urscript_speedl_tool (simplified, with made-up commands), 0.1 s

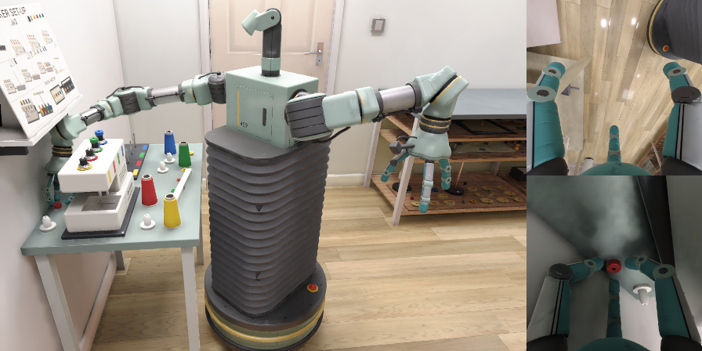R -665 670 1076, -13 95 -30, 61 -16 -78, 37, tips 0 -27 147, 23 13 147, -23 13 147. L 379 421 768, 0 100 0, -75 0 67, 142, tips 0 82 147, 71 -41 147, -71 -41 147. Base. Camera 698, 2 46 89, 100 -3 0

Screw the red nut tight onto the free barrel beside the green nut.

right: speedl(in_tool([-0.006, 0.007, 0.014, 0.38, 0.21, -0.08]), a=5)
right: rq_move(189)
right: set_thumb([0.000, 0.000, 0.000])
right: set_index([0.000, 0.000, 0.000])
right: set_middle([0.000, 0.000, 0.000])
left: speedl(in_tool([0.000, 0.000, 0.000, 0.00, 0.00, 0.00]), a=5)
left: rq_move(0)
left: set_thumb([0.000, 0.000, 0.000])
left: set_index([0.000, 0.000, 0.000])
left: set_middle([0.000, 0.000, 0.000])
set_base([0.000, 0.000, 0.00])
